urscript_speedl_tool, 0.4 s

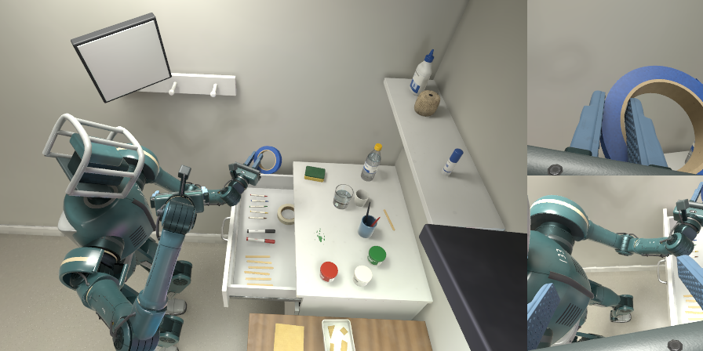R -199 758 589, -18 60 78, 98 6 19, 110. L 4 1033 1000, 47 -16 87, 87 -7 -48, 20. Camera 2179, 2 76 65, 100 -3 0

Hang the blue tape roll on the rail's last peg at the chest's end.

speedl(in_tool([0.000, 0.000, 0.000, 0.00, 0.00, 0.00]), a=5) # right
rq_move(0) # right
speedl(in_tool([0.097, -0.139, 0.007, 0.49, 0.49, -0.18]), a=5) # left
rq_move(255) # left
